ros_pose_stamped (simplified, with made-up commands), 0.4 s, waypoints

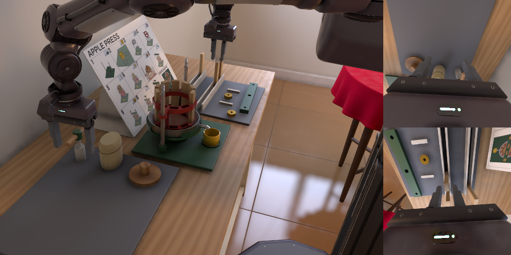R 501 -407 145, 0 0 -100, 100 6 0, 24. L 601 300 154, 0 0 -100, 99 17 0, 74. Base. Camera 99 827 663, 31 -78 -55, -92 -40 5
right_pose: {position: {x: 0.5009, y: -0.4066, z: 0.1446}, orientation: {x: -0.685, y: -0.729, z: 0.001, w: 0.000}}
right_gripper: {position: 0.0242}
left_pose: {position: {x: 0.6014, y: 0.2995, z: 0.1537}, orientation: {x: 0.646, y: 0.764, z: 0.001, w: 0.001}}
left_gripper: {position: 0.0736}
base: {forward: 0.0000, left: 0.0000, turn_left: 0.000}

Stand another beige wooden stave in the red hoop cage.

right_pose: {position: {x: 0.4994, y: -0.4066, z: 0.1158}, orientation: {x: -0.685, y: -0.729, z: 0.001, w: 0.000}}
left_pose: {position: {x: 0.6014, y: 0.2994, z: 0.1537}, orientation: {x: 0.646, y: 0.764, z: 0.001, w: 0.001}}
